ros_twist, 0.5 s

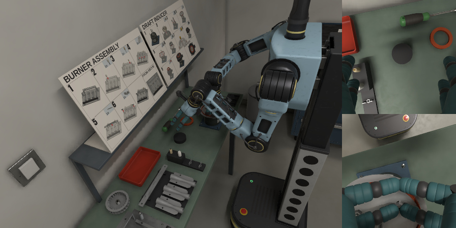R 345 10 89, -8 2 -100, 27 96 0, 0, tips 19 -5 108, 19 6 108, -19 8 109, -19 -8 108. L 447 186 185, 48 -12 -87, -25 -97 0, 112, tips 19 66 131, 19 -66 131, -19 -66 131, -19 66 132. Base. Camera 49 920 876, 42 -66 -62, -89 -44 -13

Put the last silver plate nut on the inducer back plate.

right_twist: {linear: {x: 0.034, y: 0.020, z: -0.001}, angular: {x: 0.00, y: 0.00, z: -2.09}}
right_gripper: {position: 0.001}
right_thumb: {thumb_x: 0.000, thumb_y: 0.000, thumb_z: 0.000}
right_index: {index_x: 0.000, index_y: 0.000, index_z: 0.000}
right_middle: {middle_x: 0.000, middle_y: 0.000, middle_z: 0.000}
right_ring: {ring_x: 0.000, ring_y: 0.000, ring_z: 0.000}
left_twist: {linear: {x: 0.000, y: 0.001, z: 0.000}, angular: {x: 0.00, y: 0.00, z: 0.00}}
left_gripper: {position: 0.112}
left_thumb: {thumb_x: 0.000, thumb_y: 0.000, thumb_z: 0.000}
left_index: {index_x: 0.000, index_y: 0.000, index_z: 0.000}
left_middle: {middle_x: 0.000, middle_y: 0.000, middle_z: 0.000}
left_ring: {ring_x: 0.000, ring_y: 0.000, ring_z: 0.000}
cmd_vel: {linear: {x: 0.000, y: 0.000}, angular: {z: 0.000}}
